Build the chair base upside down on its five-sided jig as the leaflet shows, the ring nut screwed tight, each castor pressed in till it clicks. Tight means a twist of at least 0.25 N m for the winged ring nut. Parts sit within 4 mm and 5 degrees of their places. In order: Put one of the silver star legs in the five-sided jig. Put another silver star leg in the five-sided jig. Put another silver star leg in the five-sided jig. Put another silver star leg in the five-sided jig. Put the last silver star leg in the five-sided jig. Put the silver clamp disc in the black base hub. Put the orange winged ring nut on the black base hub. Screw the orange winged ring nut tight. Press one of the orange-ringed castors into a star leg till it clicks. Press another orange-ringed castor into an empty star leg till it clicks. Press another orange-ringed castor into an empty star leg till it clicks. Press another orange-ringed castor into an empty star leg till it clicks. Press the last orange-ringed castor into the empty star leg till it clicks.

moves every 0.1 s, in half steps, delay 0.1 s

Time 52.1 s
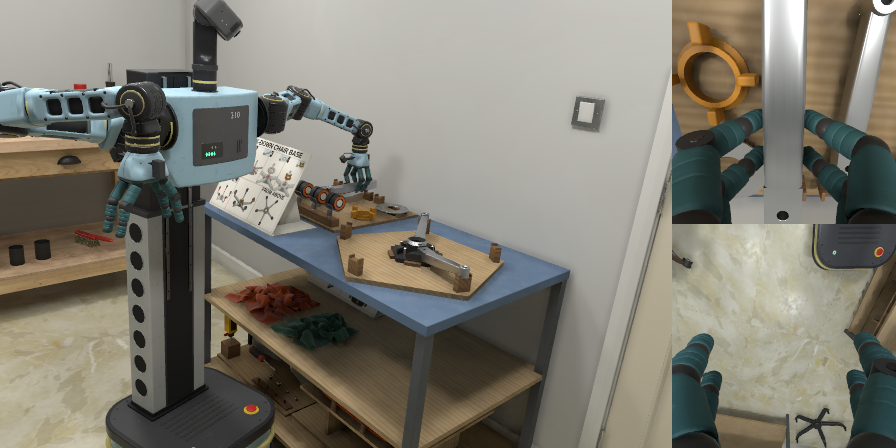C518 R417590509500600500558500582112t519434631i519566631m481566631r481434631e344547528 L531633783500600500438500578024t519520630i519479631m481479631r481521631e470556743

L498430499
L499456498
L499476498
hold
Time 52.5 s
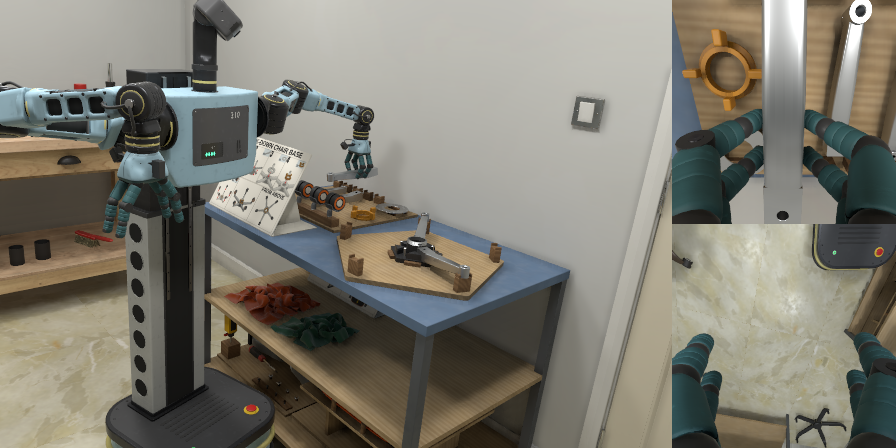C518 R417590509500600500558500582112t519434631i519566631m481566631r481434631e344547528 L531622783500600500438500578024t519520630i519479631m481479631r481521631e468551743

hold
L498496499
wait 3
L499496498
L499496496
hold
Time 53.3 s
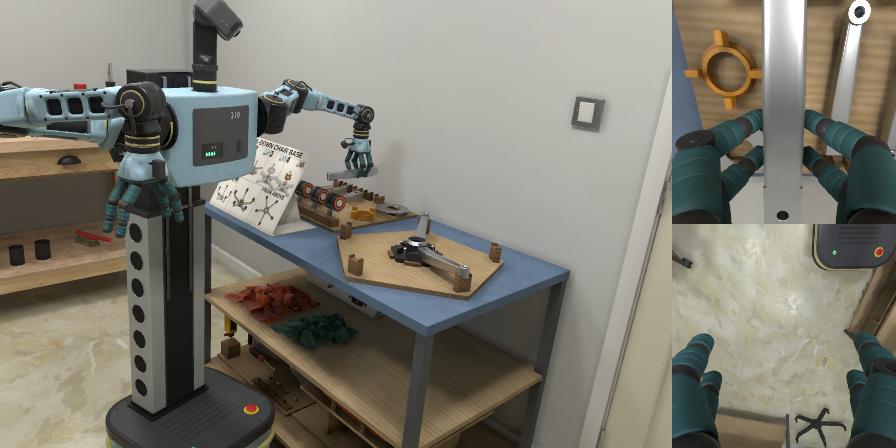C518 R417590509500600500558500582112t519434631i519566631m481566631r481434631e344547528 L531622783500600500438500578024t519520630i519479631m481479631r481521631e468551743

hold
hold
L501498488
L509498476499500502500
L523500449e504498499
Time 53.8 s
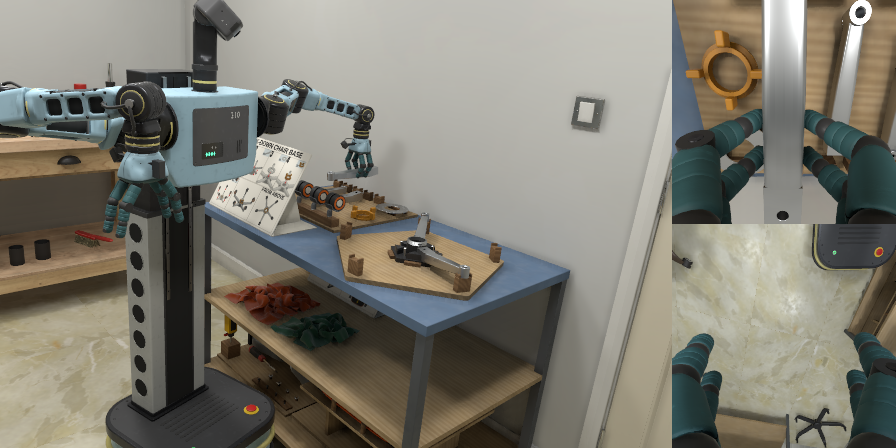C518 R417590509500600500558500582112t519434631i519566631m481566631r481434631e344547528 L531622782500600500438500578024t519520630i519479631m481479631r481521631e468551743

L538500421497498503500e511498497
L554502389497498503500e520502497
L566504367494498505500
L573506351494500505500
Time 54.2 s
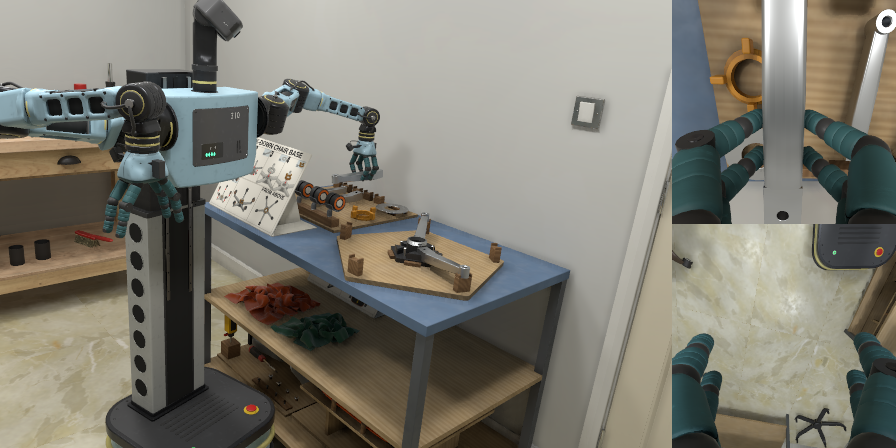C518 R417590509500600500558500582112t519434631i519566631m481566631r481434631e344547528 L537622772499600499437500578024t519520630i519479631m481479631r481521631e469551742

L577506343494500505500
L576508341494500505500
L578508341494500505500t500482493i500531484m500532483r500469484
L576510341494500505500
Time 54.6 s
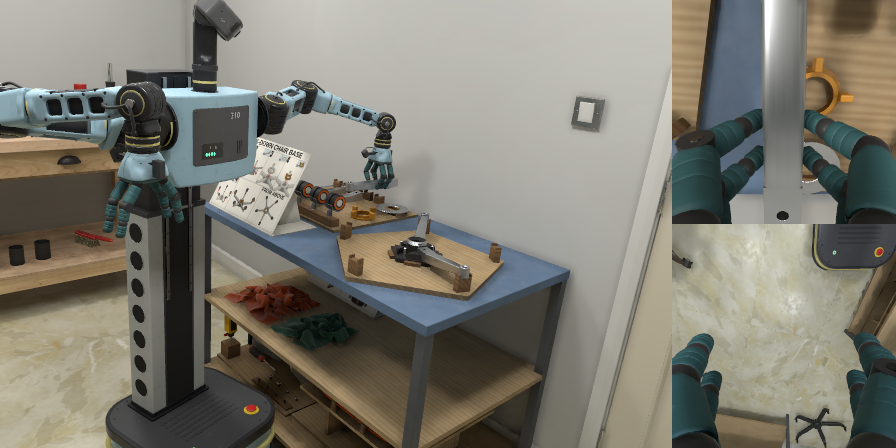C518 R417590509500600500558500582112t519434631i519566631m481566631r481434631e344547528 L549624748496600497437500577024t519520630i519479631m481479631r481521631e477551740

L578510341494500505500
L576510341494498505500
L577510343494498505500
L575512345
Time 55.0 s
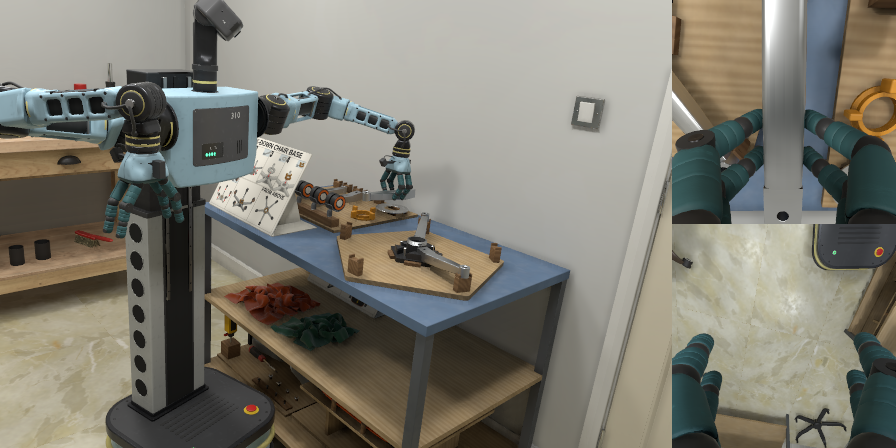C518 R417590509500600500558500582112t519434631i519566631m481566631r481434631e344547528 L562626723493600495437500577024t519520630i519479631m481479631r481521631e492555734

L574514347495500503500
L569516356495500503500e589540411
L564516367495500503500e582530405
L554514387
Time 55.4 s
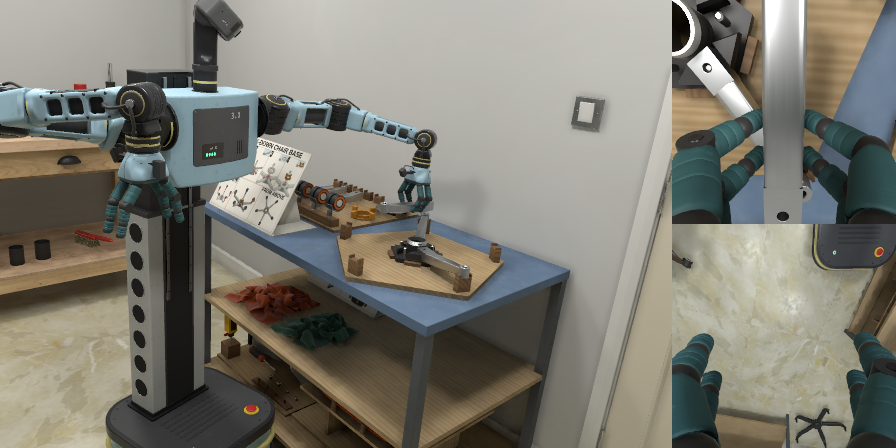C518 R417590509500600500558500582112t519434631i519566631m481566631r481434631e344547528 L575629699490599492436500577024t519520630i519479631m481479631r481521631e507562722

L543510410498500501500
L529506438
L518504461
hold
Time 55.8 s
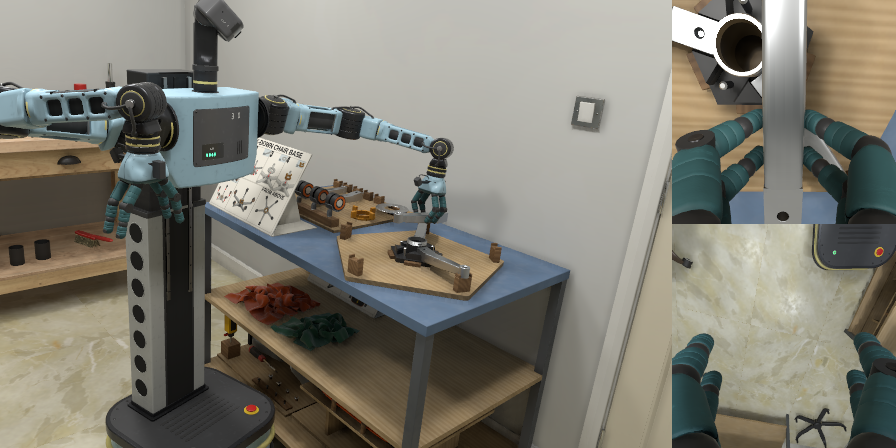C518 R417590509500600500558500582112t519434631i519566631m481566631r481434631e344547528 L583632683488599491436499577024t519520630i519479631m481479631r481521631e516565709

L502498492
hold
hold
hold
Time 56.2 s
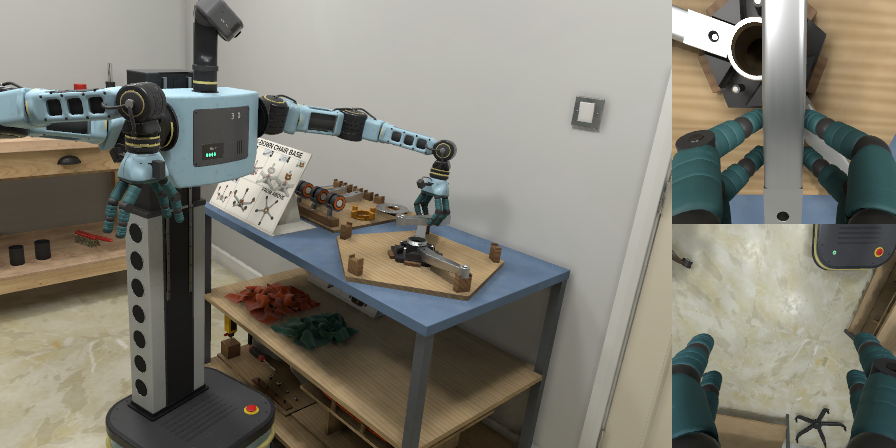C518 R417590509500600500558500582112t519434631i519566631m481566631r481434631e344547528 L584632680488599490436500577024t519520630i519479631m481479631r481521631e517566707

hold
hold
L498496501
L497496503
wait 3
B500499500
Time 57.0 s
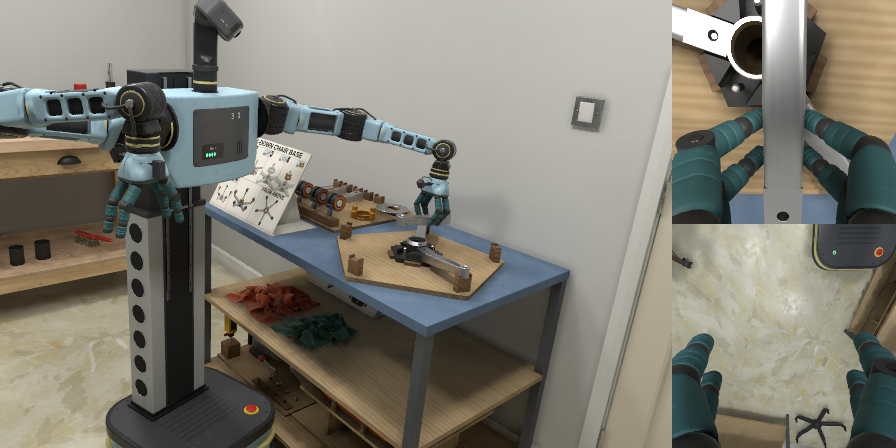C518 R417590509500600500558500582112t519434631i519566631m481566631r481434631e344547528 L584632680488599490436500577024t519520630i519479631m481479631r481521631e517566707

B499493500
B498480500
B496466500
B494453500
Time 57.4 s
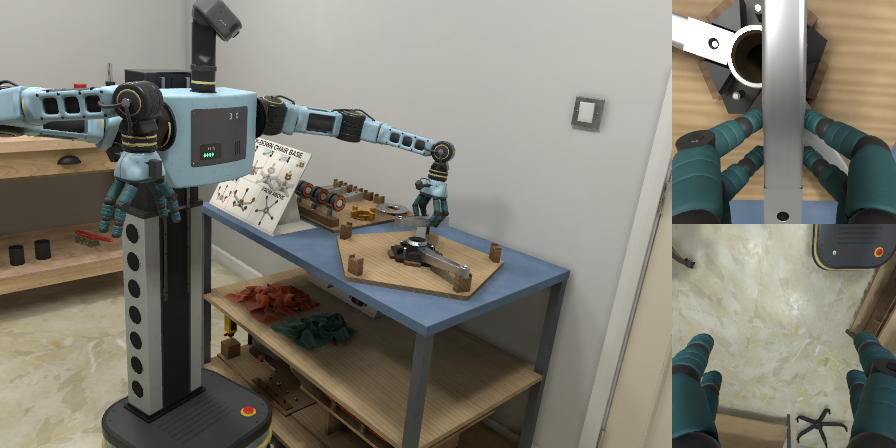C518 R415589506499600500558501582112t519434631i519566631m481566631r481434631e342547525 L581633678488599490436500577024t519520630i519479631m481479631r481521631e515566705

B493444500
B492439500
B492438499
B493441499
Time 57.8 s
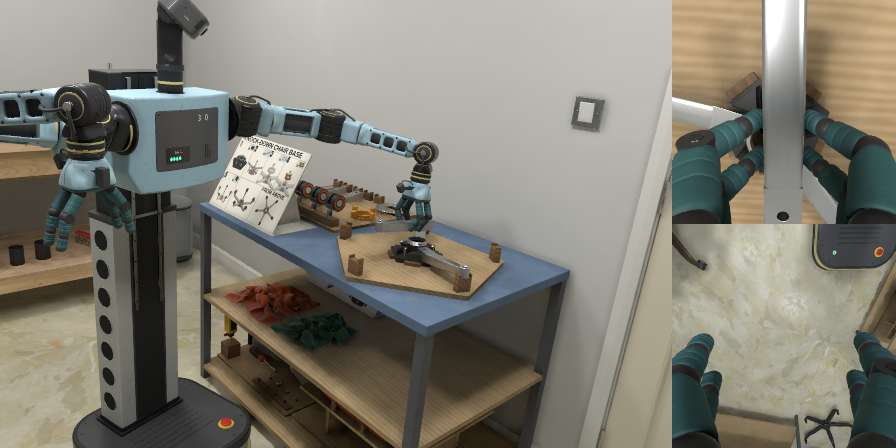C518 R397590487500600500558500582112t519434631i519566631m481566631r481434631e327547509 L564632659489599491436500577024t519520630i519479631m481479631r481521631e500566689

B494447500
B495457500
B496470500
B498485500
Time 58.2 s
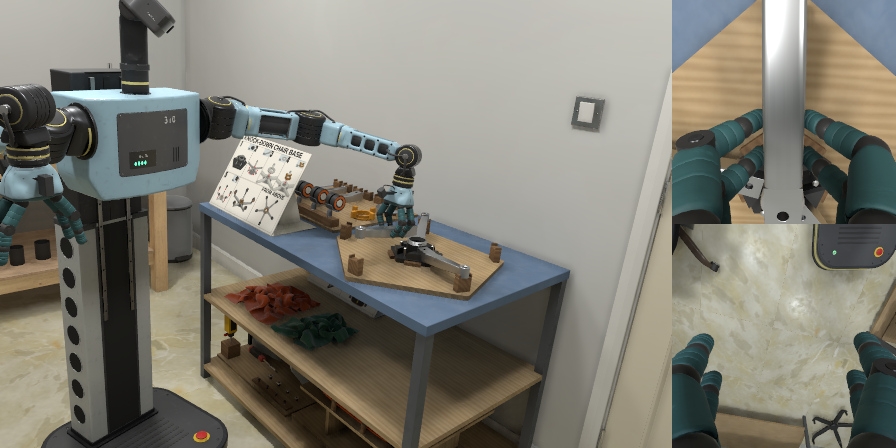C518 R383590471500600501558499582112t519434631i519566631m481566631r481434631e312547493 L550631643489599491436500577024t519520630i519479631m481479631r481521631e486566672

hold
L504502507
hold
hold
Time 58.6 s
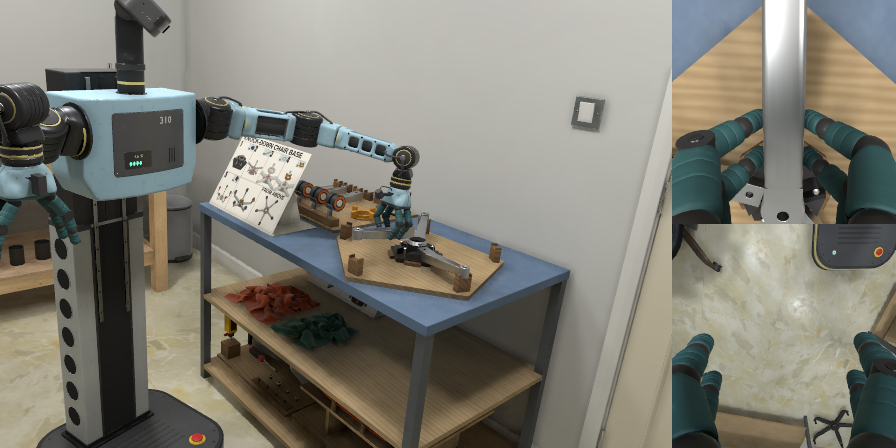C518 R383590471500600500558500582112t519434631i519566631m481566631r481434631e310547490 L550632643488599490436500577024t519520630i519479631m481479631r481521631e483566669

hold
hold
Lt500483494m500533483r500468484
hold
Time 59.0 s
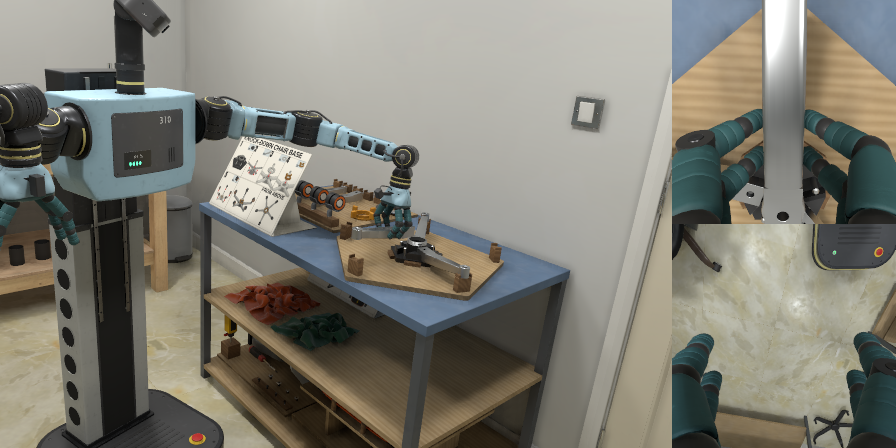C518 R382590470500600500558500582112t519434631i519566631m481566631r481434631e309547490 L549632642488599490436500577024t519520630i519479631m481479631r481521631e483566669

hold
hold
hold
L496494499
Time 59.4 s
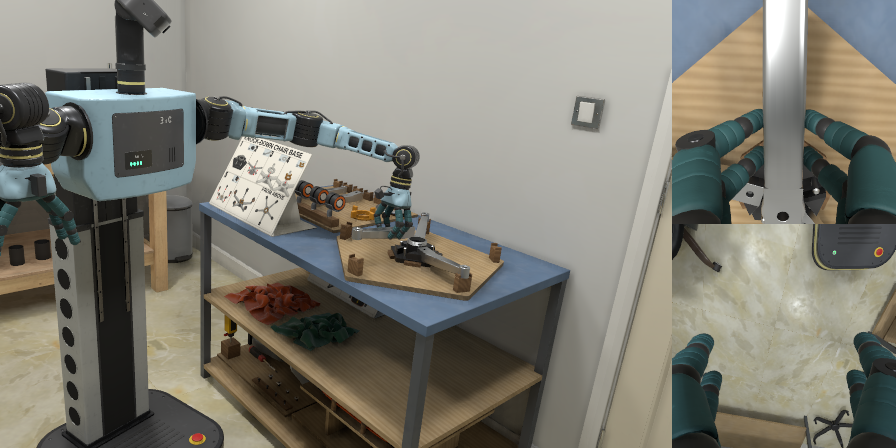C518 R383590471500600500558500582112t519434631i519566631m481566631r481434631e309547490 L550632642488599490436500577024t519520630i519480631m481479631r481521631e483566669

hold
L496500501
L496510501
L496524501
L498534499
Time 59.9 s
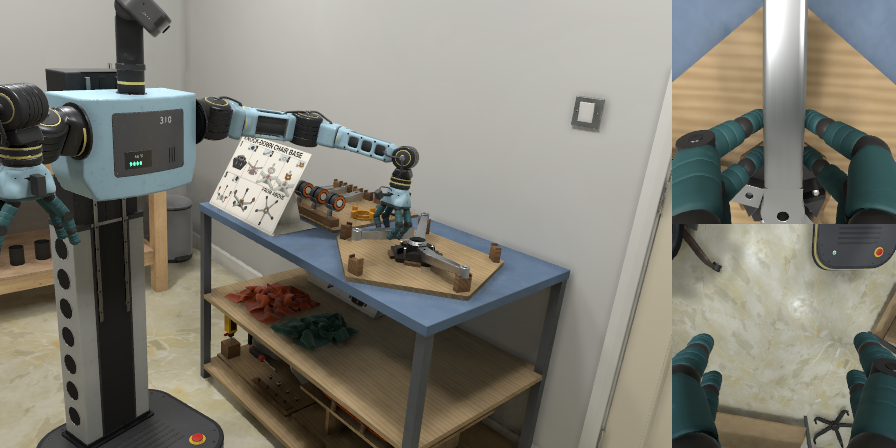C518 R382590471500600500558500582112t519434631i519566631m481566631r481434631e309547490 L549633642488599490436500577024t519520630i519480631m481479631r481521631e483566669

L498534499
L498528499
hold
hold
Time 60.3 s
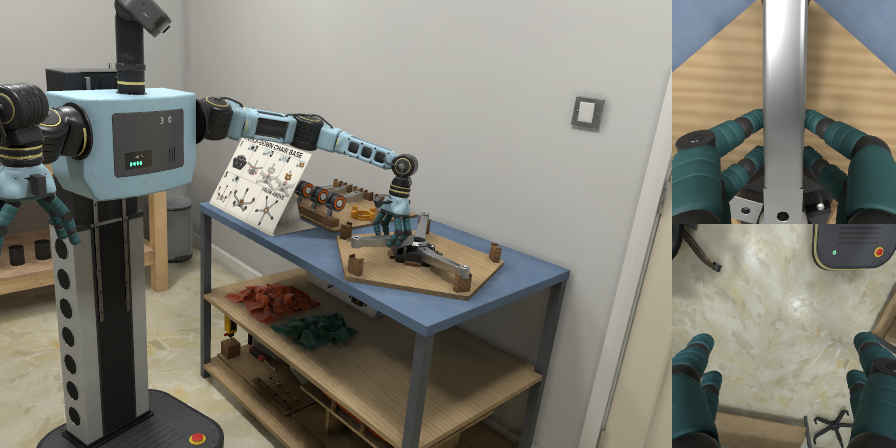C518 R383590471500600500558500582112t519434631i519566631m481566631r481434631e309547490 L549639642488599490436500577024t519520630i519480631m481479631r481521631e483568668

hold
hold
L498498501
L499498502498500499500
L503502505
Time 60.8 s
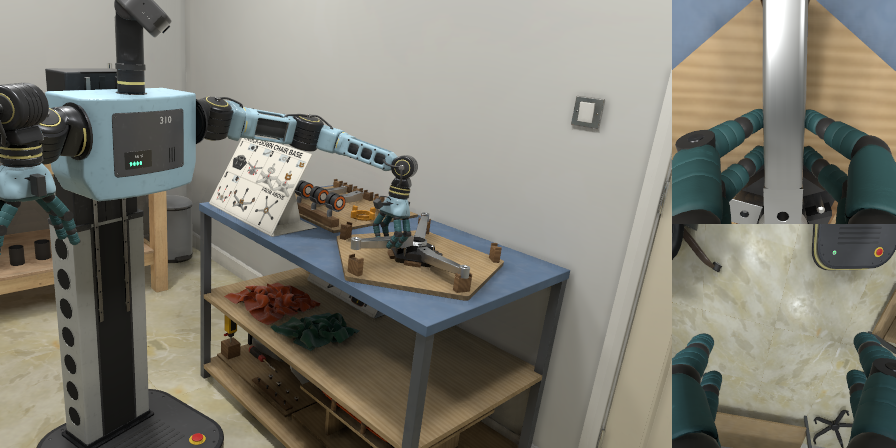C518 R382590471500600500558500582112t519434631i519566631m481566631r481434631e309547490 L549639642488599490436500577024t519520630i519480631m481479631r481521631e483568668

L505504506498500501500
L505510506
L503516505
L501524504
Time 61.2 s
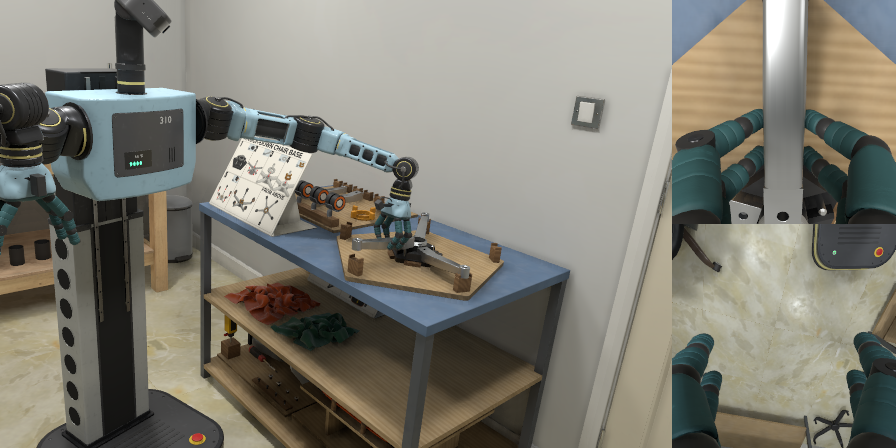C518 R382590471500600500558500582112t519434631i519566631m481566631r481434631e309547490 L550641643488599489436500577024t519520630i519480631m481479631r481521631e484569666

L498528501
L498530501
L498528501
L498522499
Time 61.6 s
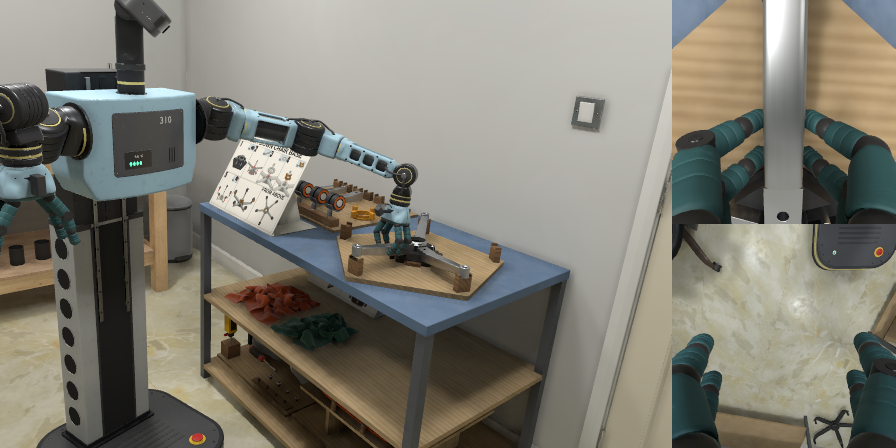C518 R382590471500600500558500582112t519434631i519566631m481566631r481434631e309547490 L550646643488599489436500577024t519520630i519480631m481479631r481521631e484571664

L498516501
hold
hold
hold
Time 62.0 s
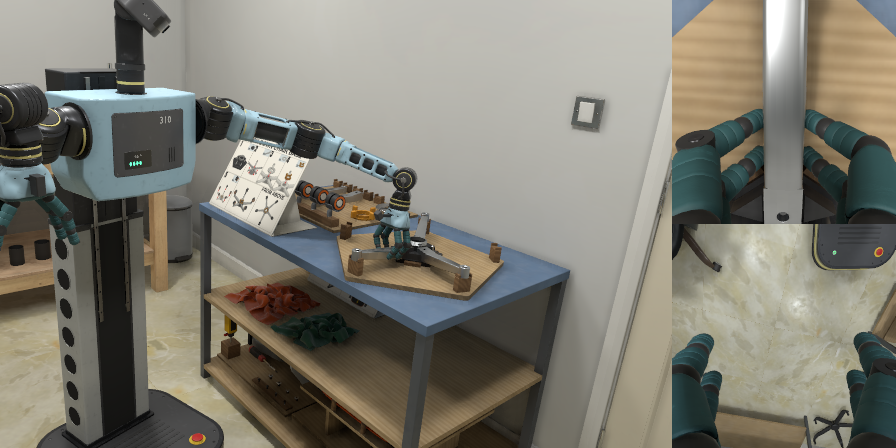C518 R382590471500600500558500582112t519434631i519566631m481566631r481434631e309547490 L550648643488599489436501577024t519520630i519480631m481479631r481521631e485572663

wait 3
L498502501t500491498i500516494m500518493r500483494
Lt500501500i500501500m500501500r500501500
Lt500502500i500498500m500498500r500502500
Lt500503500i500497500m500497500r500503500
hold
hold
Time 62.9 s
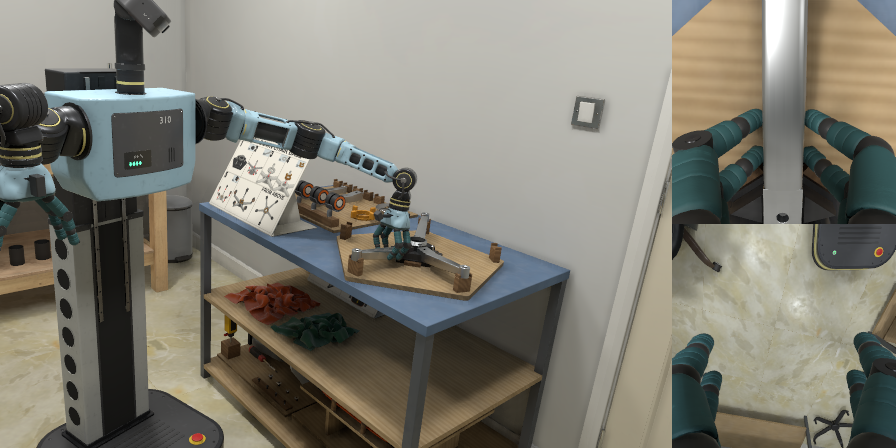C518 R382590471500600500558500582112t519434631i519566631m481566631r481434631e309547490 L550648643488599489436500577030t519523630i519477631m481476631r481524631e485573663

L498498499
hold
L498494499t500506500i500494500m500494500r500506500
L498490499i500493500
L498478501t500506500
L497464503r500503500
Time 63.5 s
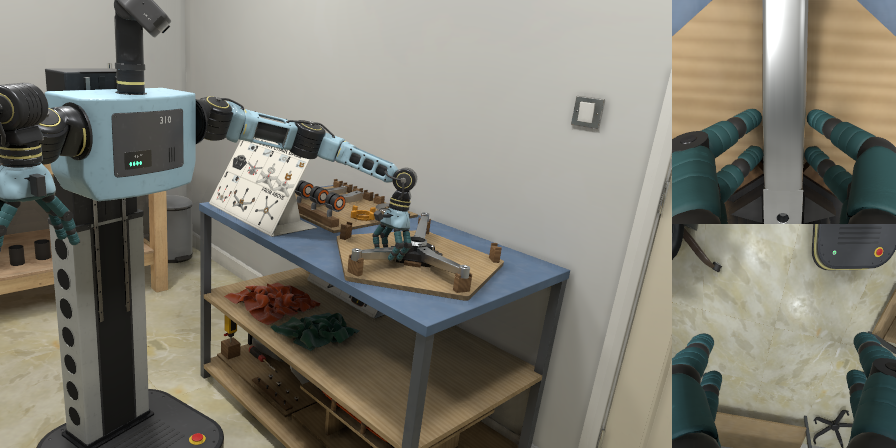C518 R382590471500600500558500582112t519434631i519566631m481566631r481434631e309547490 L550648643488599489436500577039t519528631i519472631m481472631r481528631e485572663

L494448513
L488438528501500498500
L479438556503502497500
L468444587503504497500
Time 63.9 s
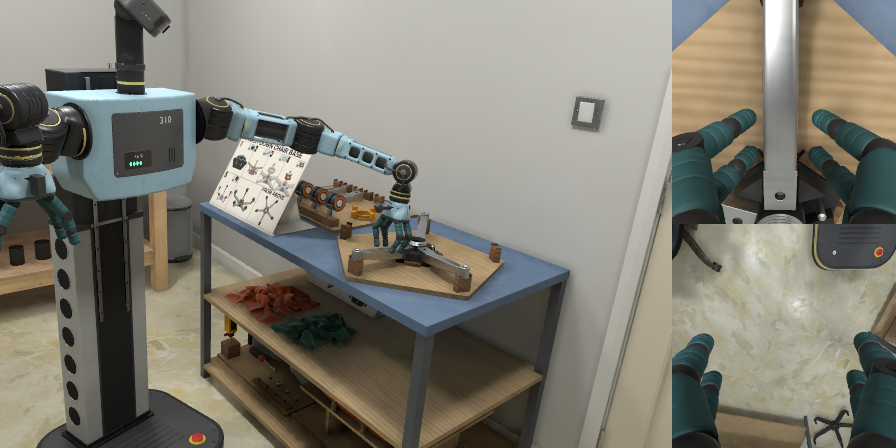C518 R382590471500600500558500582112t519434631i519566631m481566631r481434631e309547490 L550641645488599489436501577045t519531631i519469631m481469631r481531631e484569667

L458454617504506495500t500498500i500504499m500504499r500496499
L449462639504508495500t500492498i500514497m500514497r500486497
L443468652504508495500t500496500i500506499m500507499r500493499
L443470660506510495500t500501501i500498501m500498501r500502501
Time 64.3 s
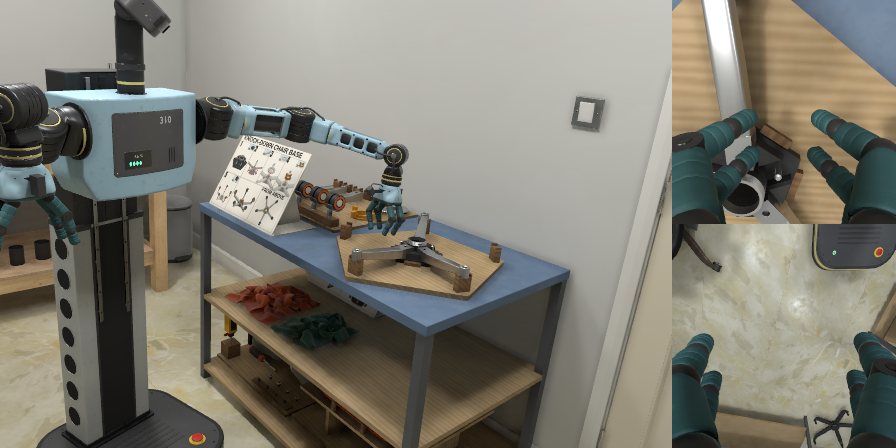C518 R382590471500600500558500582112t519434631i519566631m481566631r481434631e309547490 L545633661491599492438501579039t519528630i519473630m481473630r481527630e476564680

L442470662506508493500
L442470662506510493500
L441470660506508493500
L444470657506508493500e440478541
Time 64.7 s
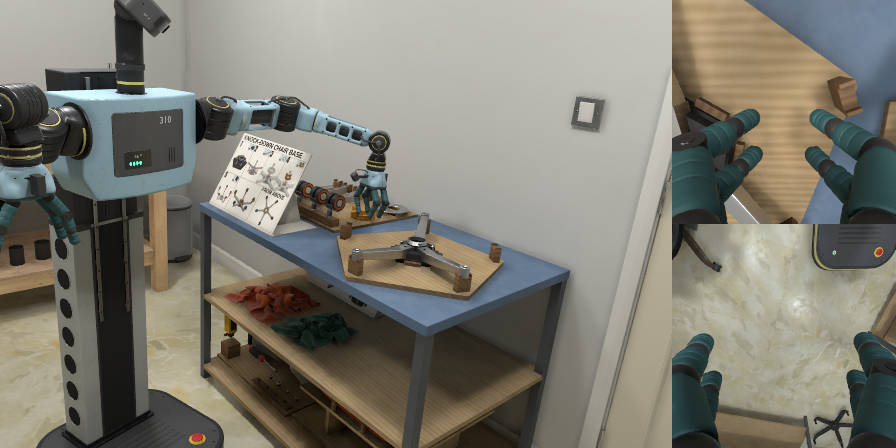C518 R382590471500600500558500582112t519434631i519566631m481566631r481434631e310547490 L536629686494600495442501582041t519529631i519472631m481472631r481528631e464558692

L446472649506508493500
L450476635506508495500
L456484616504506495500
L465490590503504497500
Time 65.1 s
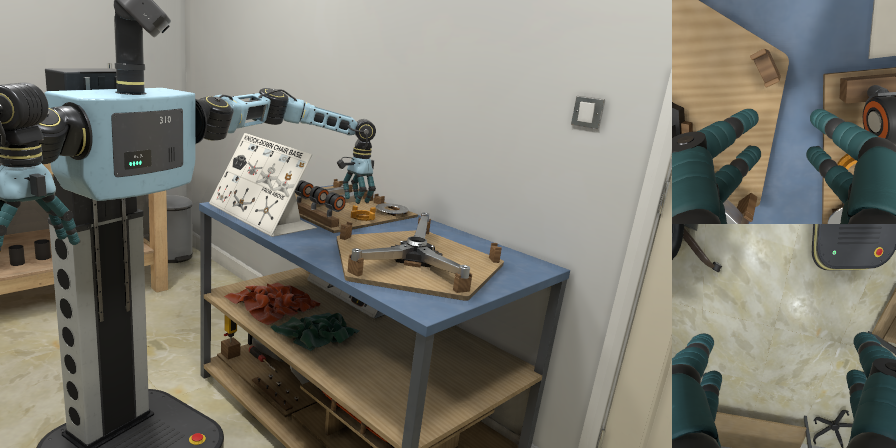C518 R382590471500600500558500582112t519434631i519566631m481566631r481434631e310547490 L527625710498600498446501584042t519529631i519471631m481471631r481529631e454555698

L475498564
L485502537502502499500
L492504519
hold
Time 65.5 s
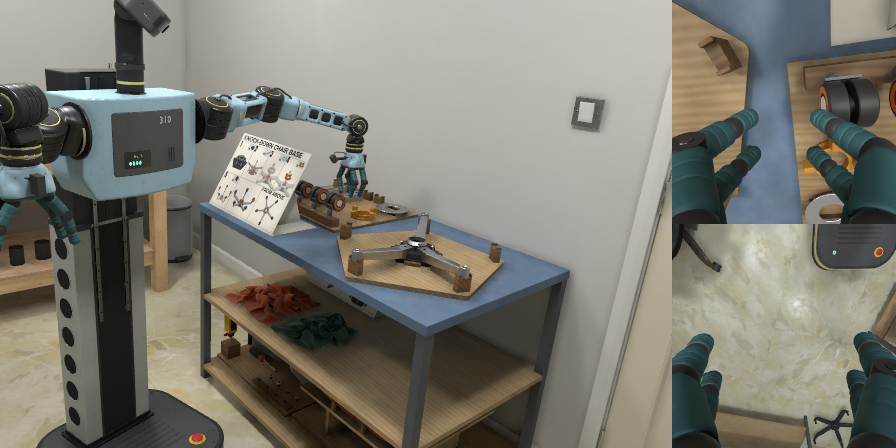C518 R382590471500600500558500582112t519434631i519566631m481566631r481434631e310547490 L523624723499600498448501585042t519529631i519471631m481471631r481529631e452554699

L497500503
hold
hold
B499503501
B496511503
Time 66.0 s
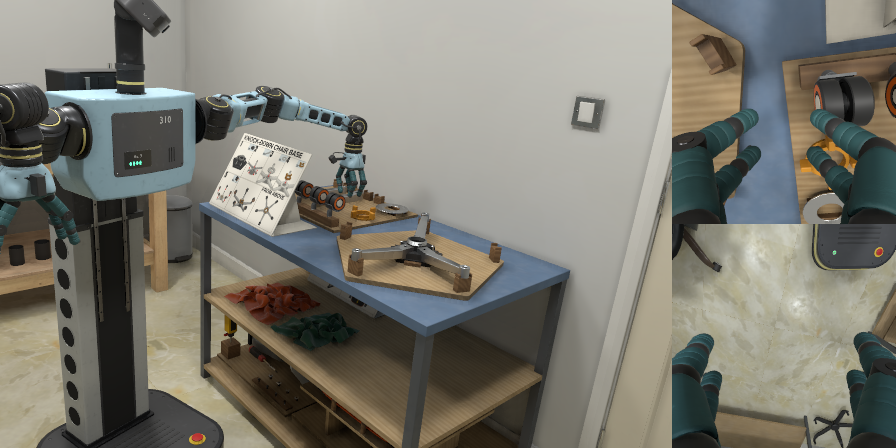C518 R382590471500600500558500582112t519434631i519566631m481566631r481434631e310547490 L522624724500600499448501585042t519529631i519471631m481471631r481529631e452554699

B492522507
B488534511
B484545514
B481553517
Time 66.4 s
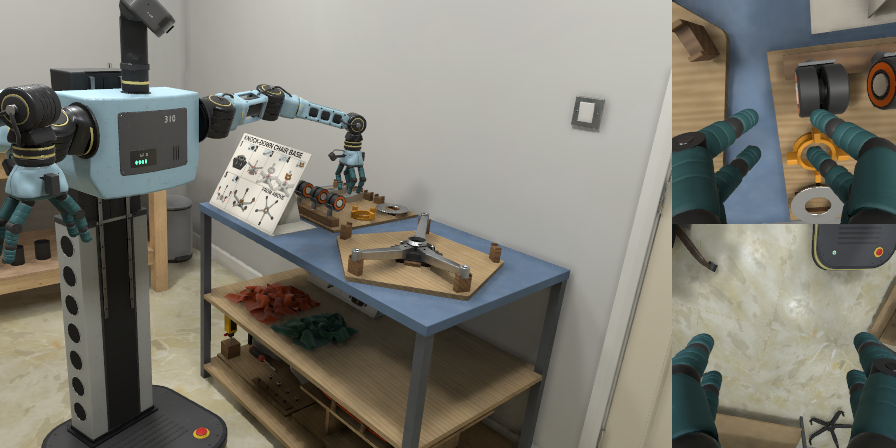C518 R387590478500600501556499583112t519434631i519566631m481566631r481434631e314547497 L522623734500600500447500585042t519529631i519471631m481471631r481529631e452554709

B478558518
B478560519
B478560519
B479556518
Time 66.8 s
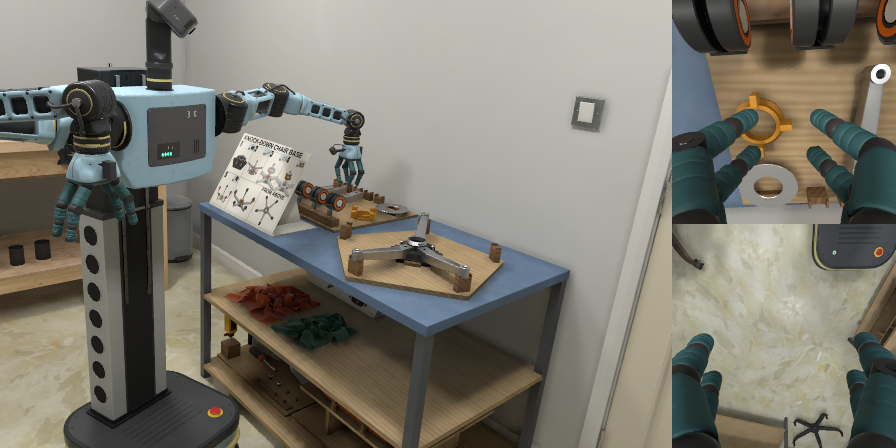C518 R399590504500600500552500585112t519434631i519566631m481566631r481434631e325547518 L521624766500600499442501582042t519529631i519471631m481471631r481529631e453554737

B481551516
B484543514
B488533511
B493521507
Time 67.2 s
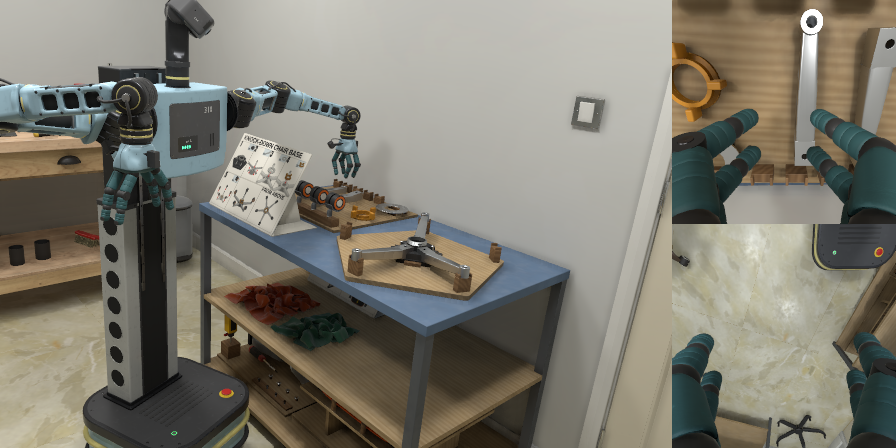C518 R410589528500600500548500588112t519434631i519566631m481566631r481434631e335547538 L519625795500600499439501579042t519529631i519471631m481471631r481529631e452554762

B497509503
hold
hold
hold
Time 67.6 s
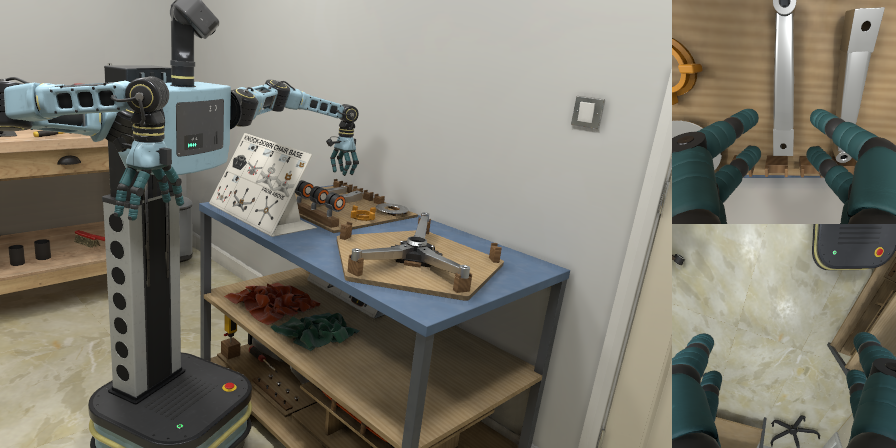C518 R412590534500600500547500588112t519434631i519566631m481566631r481434631e337547543 L518624802500600499438501578042t519529631i519471631m481471631r481529631e451554769

hold
hold
hold
hold
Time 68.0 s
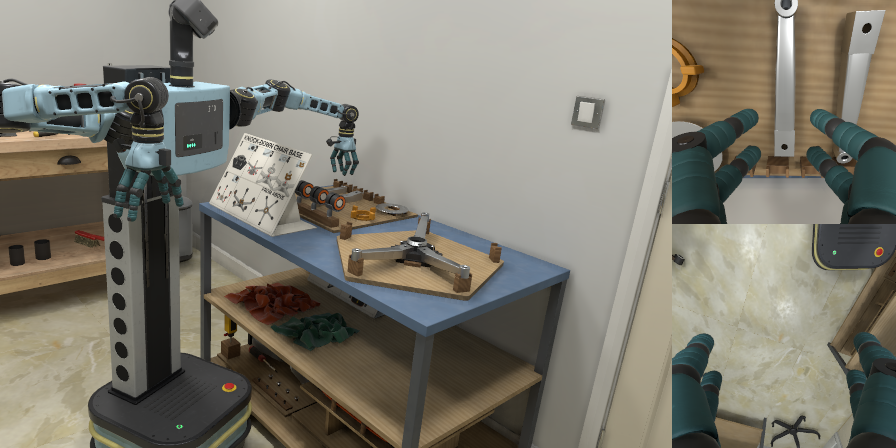C518 R412590533500600500547500588112t519434631i519566631m481566631r481434631e337547543 L518625802500600499437501578042t519529631i519471631m481471631r481529631e451554769

hold
L498502499
L499510502
L499524502
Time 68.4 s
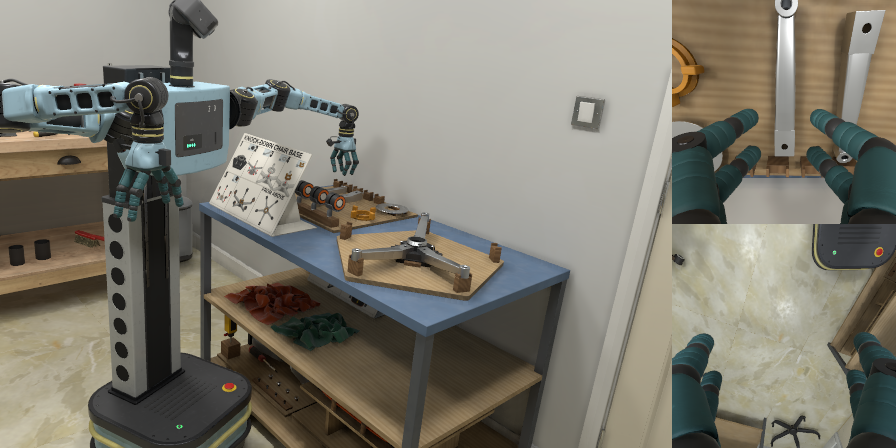C518 R412590533500600500547500588112t519434631i519566631m481566631r481434631e337547543 L518624802500600499438501578042t519529631i519471631m481471631r481529631e451554769

L499540502
L497560501
L497576501
L497584501
